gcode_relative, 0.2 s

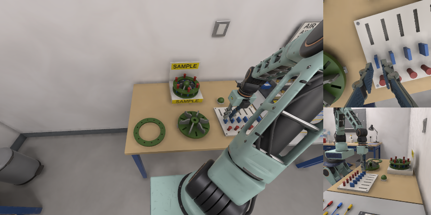R 405 -289 876, 0 0 -100, -1 -100 0, 22. Base. Camera -3 130 1462, 65 -4 -76, -6 -100 0

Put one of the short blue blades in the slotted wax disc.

G91 G1 X-0.2 Y-0.2 Z-19.2
